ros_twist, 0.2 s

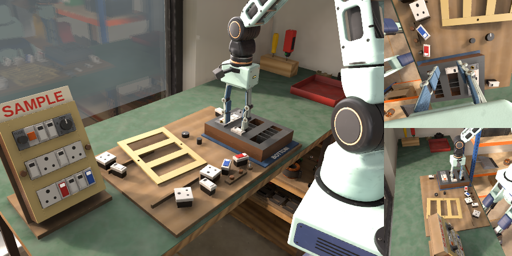R 402 -189 122, 0 0 -100, 99 -11 0, 54. Base. Camera -5 668 611, 48 -73 -49, -83 -56 2

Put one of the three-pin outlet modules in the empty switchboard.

twist: {linear: {x: -0.014, y: 0.249, z: 0.004}, angular: {x: 0.01, y: -0.02, z: 0.73}}
gripper: {position: 0.054}
cmd_vel: {linear: {x: 0.000, y: 0.000}, angular: {z: 0.00}}
